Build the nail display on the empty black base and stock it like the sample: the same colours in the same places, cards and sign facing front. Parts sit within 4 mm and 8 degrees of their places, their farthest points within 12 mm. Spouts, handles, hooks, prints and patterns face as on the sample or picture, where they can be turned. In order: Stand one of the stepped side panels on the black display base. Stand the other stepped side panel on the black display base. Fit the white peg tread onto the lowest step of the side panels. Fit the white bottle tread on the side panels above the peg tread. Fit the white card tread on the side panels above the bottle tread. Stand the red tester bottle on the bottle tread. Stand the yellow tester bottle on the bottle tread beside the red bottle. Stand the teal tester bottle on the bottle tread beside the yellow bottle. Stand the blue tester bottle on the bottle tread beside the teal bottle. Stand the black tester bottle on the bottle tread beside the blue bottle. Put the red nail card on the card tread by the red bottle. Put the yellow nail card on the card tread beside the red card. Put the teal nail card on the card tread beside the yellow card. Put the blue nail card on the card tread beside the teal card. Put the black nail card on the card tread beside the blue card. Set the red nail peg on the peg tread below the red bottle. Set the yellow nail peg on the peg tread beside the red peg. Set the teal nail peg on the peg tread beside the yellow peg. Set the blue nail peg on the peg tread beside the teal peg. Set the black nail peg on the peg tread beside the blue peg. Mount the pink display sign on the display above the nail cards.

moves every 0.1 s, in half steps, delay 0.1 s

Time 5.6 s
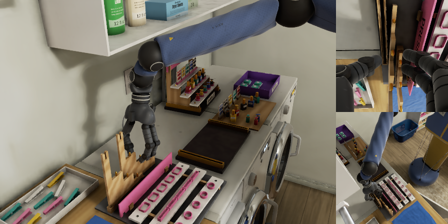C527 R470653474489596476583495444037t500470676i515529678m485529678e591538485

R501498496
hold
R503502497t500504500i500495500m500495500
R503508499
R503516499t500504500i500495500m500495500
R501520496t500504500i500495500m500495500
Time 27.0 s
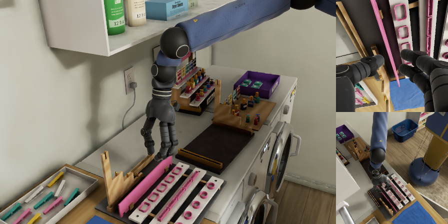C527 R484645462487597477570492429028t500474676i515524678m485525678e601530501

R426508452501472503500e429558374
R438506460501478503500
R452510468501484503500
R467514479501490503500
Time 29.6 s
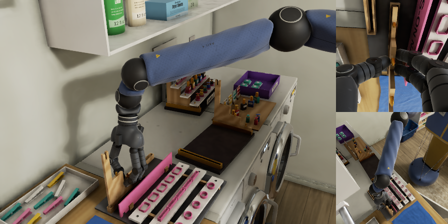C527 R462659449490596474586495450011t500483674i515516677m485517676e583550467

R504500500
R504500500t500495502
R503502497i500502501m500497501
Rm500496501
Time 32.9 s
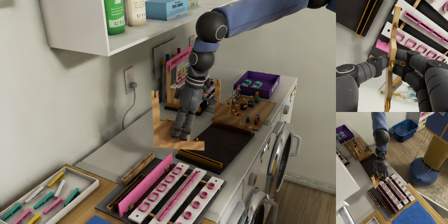C527 R511639480473596501479496402002t500486674i515511676m485509677e626535530

R570558543498558499500
R557552531500548500500e518532520
R537536520501536498500
R521520508501520498500i500488494
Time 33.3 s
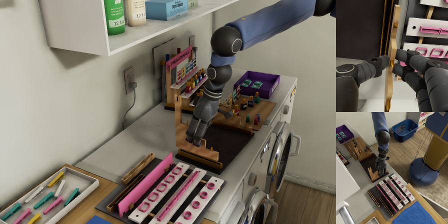C527 R522650487475596509448495415002t500486674i515511676m485509677e632541535

R510506502501508498500
R504500500
hold
hold
hold
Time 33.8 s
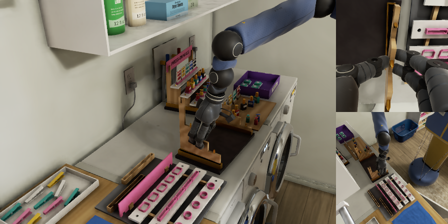C527 R524652489477597511443495418002t500485674i515511675m485509677e632542536

hold
hold
R498494495
R496494494
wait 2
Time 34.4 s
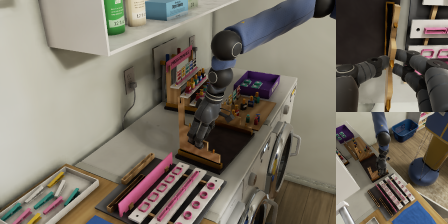C527 R523651488477597511443495418002t500485674i515511675m485509677e631542535

hold
R503496499501500503500t500517493m500482491
R504498500502496505500
R508498501504494506500
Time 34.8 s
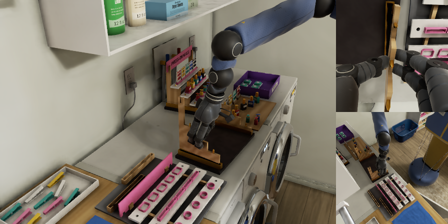C527 R524651488475596511444495417002t500485675i515511675m485509677e632542536

R508500501506492507500
R506500500506492507500
R503506497
R503508497
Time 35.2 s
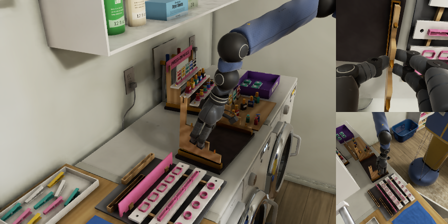C527 R525652489471595513448496415002t500485675i515511675m485509677e635543538

R501508496499500502500
R503504497
R506502496
R505504493
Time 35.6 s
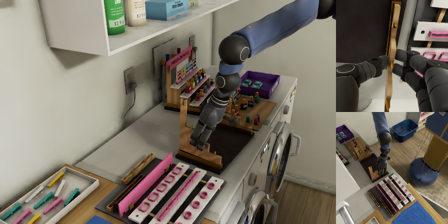C527 R525654489470595513448495415002t500485675i515511675m485509677e635544539

R502508494498500495500
R501512496496500492500
R501512496496500492500
R504510495496500494500
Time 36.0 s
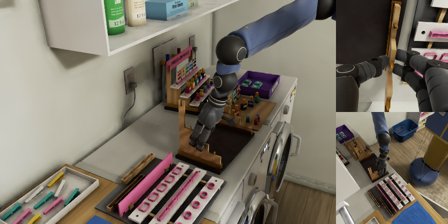C527 R524655489474596511448495415002t500486675i515511675m485509677e634544538

R501496496501500503500
R503496497
hold
hold
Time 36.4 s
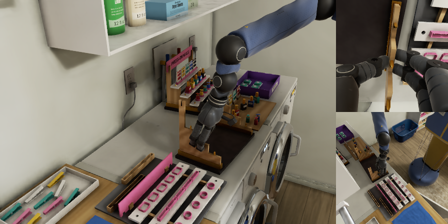C527 R524655490473596511448495415002t500486675i515511675m485509677e634545538

hold
hold
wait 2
R500498496501502498500
hold
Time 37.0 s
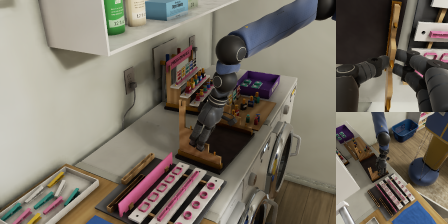C527 R524655490473596511448495415002t500486675i515511675m485509677e634545538

R500500496
R501504498
R501506498
R501508498
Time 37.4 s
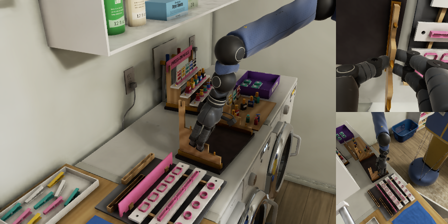C527 R524655489474596512447496415002t500486675i515511675m485509677e634545537

R501508496
hold
hold
R501508496
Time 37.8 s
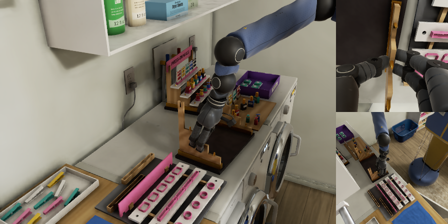C527 R524656490474596512447496415002t500486675i515511675m485509677e633545537

R504514495
R504522495
R506526496501500503500
R506526496
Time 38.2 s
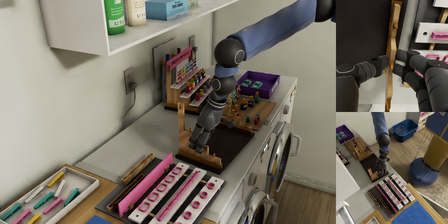C527 R524658490473596512447496415002t500486674i515511675m485509677e633547537

R507522494
R506518496t500518491i500489496m500483492
hold
R504514495
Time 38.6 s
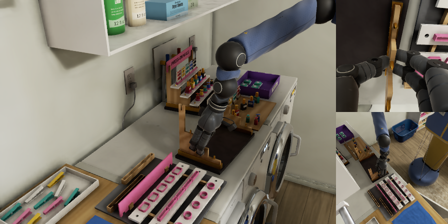C527 R524659490472595512447495415002t500486674i515511675m485509677e634548538

R504510495
R502506494
R502502494
hold
hold
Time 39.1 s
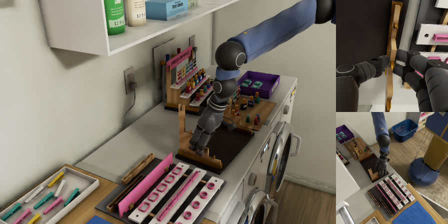C527 R524659490473595512447496415002t500486674i515511675m485509678e634548538

R502500494t500509496i500494498m500491496
Rt500501500i500499500m500499500
R501496496t500499500i500501500m500501500
R503488497t500498500i500503500m500503500
R501468496t500498500i500503500e504482501
R504444495499498502500t500501499i500499499m500499499e508466503
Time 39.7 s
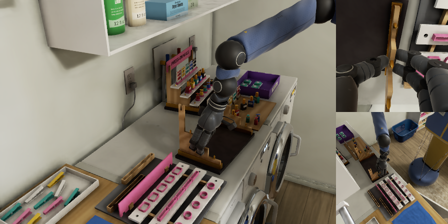C527 R525658489473595512447495415007t500483675i515513675m485511678e634547538

R512436491498492499500t500491500i500509501m500511500e514468507
R523448483497484497500t500483501i500517502m500520500e524482515
R538470471495470496500t500485502e536490524
R553494454491456495500i500512502e541504528
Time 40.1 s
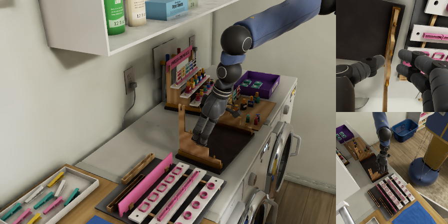C527 R529646486472596507458494410035t500470675i515526677m485527678e639540541

R558512434490446492500t500497501m500506500e530516522
R552520417489438490500e510514508
R535522404490434488500e481514489
R516520397490434486500t500499500i500501500e453516470
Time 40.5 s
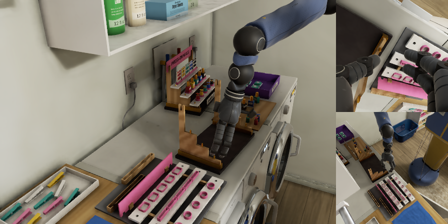C527 R539649473478597491493489401043t500467676i515532678m485532678e643541543

R496520394493434485500e429508450
R482520393495436485500e410500431
R468516397495436485500
R457514401497436484500
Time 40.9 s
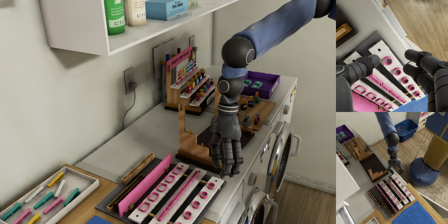C527 R537654448497598479543482412044t500466676i515532678m485533678e623541528

R453512408499440485500e389506385
R452510416502444488500
R458510429502450490500e411482378
R463506439503458492500e423464378
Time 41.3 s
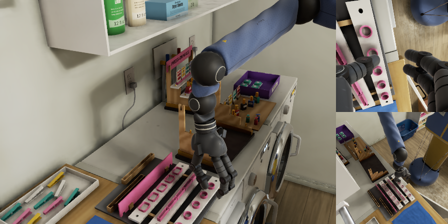C527 R527657431516597481574476437044t500466676i515532678m485533678e602540504

R473502458504472495500e448460404
R485498477503484499500e471472440
R496498492e487488472
hold
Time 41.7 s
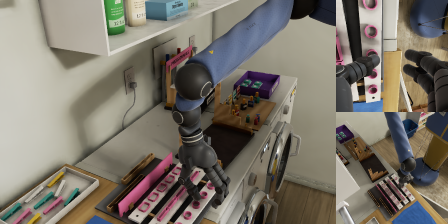C527 R523658425520597485581475448044t500466676i515532678m485533678e594532490

R501500498500500500500
hold
hold
R501502496
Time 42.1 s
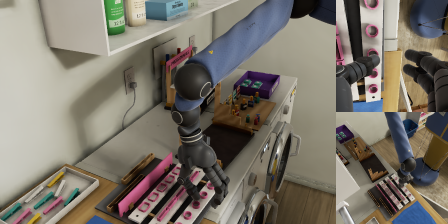C527 R523658425521597485582475448044t500466676i515532678m485533678e594532490

R501508498
R501516498
R499520497502502501500
R499520497
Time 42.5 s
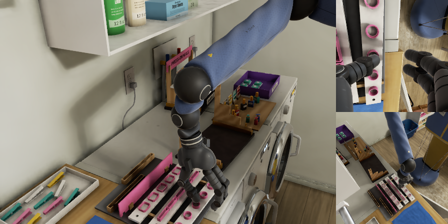C527 R523661425521597485581475448044t500466676i515532678m485533678e594534489

R498514499
R501508498
R504502495
R509500493
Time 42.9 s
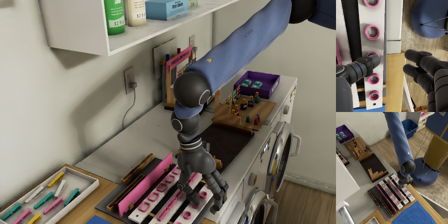C527 R523663425520597486581475447043t500467676i515532678m485533678e593536489

R512500491t500499501
R512500491
R509500493
R507500494t500499501
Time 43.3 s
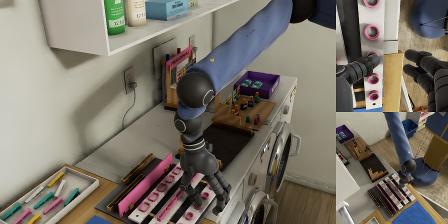C527 R524663424520597486581476447044t500466677i515532678m485533678e594536490

hold
Rt500499500
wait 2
R503498497
R503492497t500497500i500502500m500502500
R501480498t500496500
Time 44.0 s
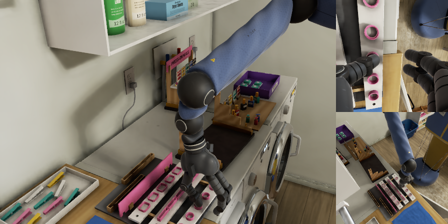C527 R525663424520597486581476447044t500466676i515532678m485533678e594536490

R499464497t500497500i500502500
R493466502504500506500t500499500
R487482506509500512500t500501500
R479506511513500517500
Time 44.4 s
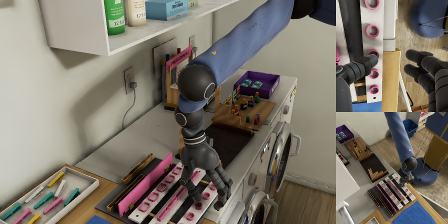C527 R524658425517598488582479446050t500463677i515534678m485534678e595532491

R474522514515500523500
R479524511514500520500
R489514507508500514500
R495506502504500508500
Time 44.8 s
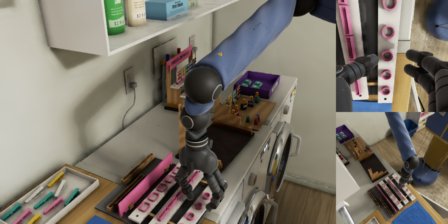C527 R519661427505600496583493445049t500463677i515535678m485535678e595531491

hold
R501498498
hold
hold
R501504498
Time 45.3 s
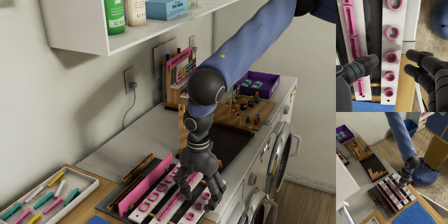C527 R518662428502600498584497445049t500463677i515535678m485535678e595532492

R501510498
R499518497e493512491
R499522497
R501520498
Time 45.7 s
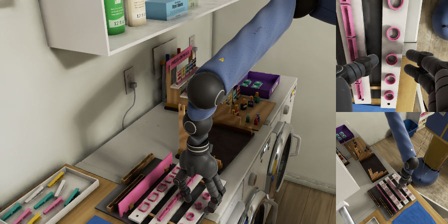C527 R518666428502600498584497445049t500463677i515535678m485535678e595533491

R503518499t500502500i500498500m500499500
R501512498t500505500i500495500m500495500
hold
R501500496t500505500i500495500
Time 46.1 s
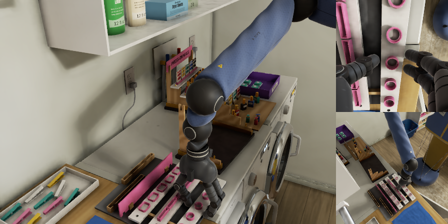C527 R518669428502600498584497445043t500466677i515532678m485532678e594535491

R501500496t500505500i500495500m500496500
R501502498t500499500i500499500m500495500
R501502498t500502500i500498500m500499500
Rt500511497i500491498m500493498
Rt500521493i500485495m500487496
Rt500525491i500482494m500483495
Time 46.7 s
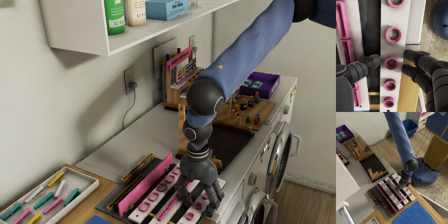C527 R518670428502600498584497445037t500470676i515529678m485529678e594536491

Rt500523491
Rt500524492i500481495m500482495
R501496496t500523492i500481494
R501488496
R503472499
R504456501
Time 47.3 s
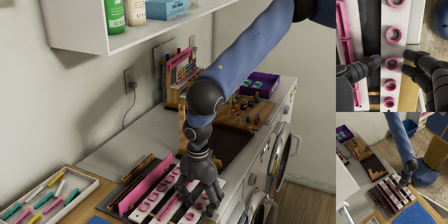C527 R518669428502600498584497445036t500470676i515528678m485529678e595534491

R514450509
R527454520501502498500
R545464540
R563470560500502500500e548474567
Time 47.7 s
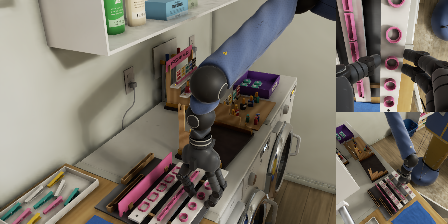C527 R522660432502600498583497445036t500470676i515528678m485529678e600528498

R575476579e563474583
R577476592e571476586
R572480599501502498500e575482585
R566482603e575486579
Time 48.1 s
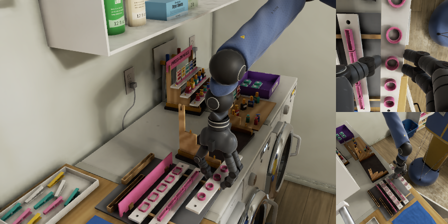C527 R536656447501600498583498444036t500470676i515528678m485529678e611523511

R559488607e577490575
R552492613501502498500e576494571
R545498617e573498563
R537500618e569500555
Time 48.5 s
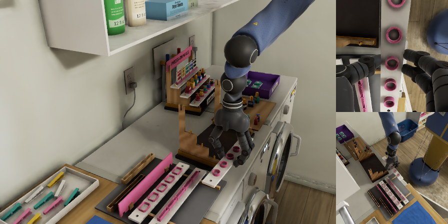C527 R550653473502600498582497443036t500470676i515528678m485529678e632520531

R529504617e565504549
R522506615500502500500e557510542
R517508600e542510530
R511506579
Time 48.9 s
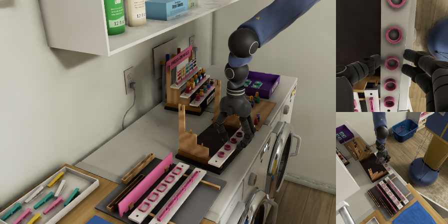C527 R555655496502600497582497442036t500470676i515528678m485528678e643521539

R505502551
R502500524
R500498506
R500496500
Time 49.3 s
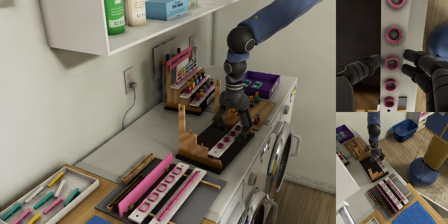C527 R557657508502600497581497442036t500470676i515528678m485528678e648522542

hold
hold
R501498498
R499500497500502500500
R499504497498502499500
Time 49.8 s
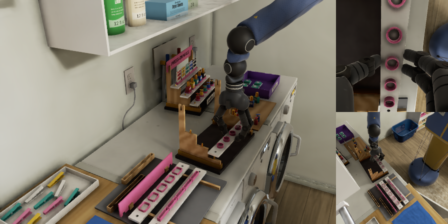C527 R557657509502600498581497442036t500470676i515528678m485528678e648522542

R499506497
R501506498
R501506498
R501508498
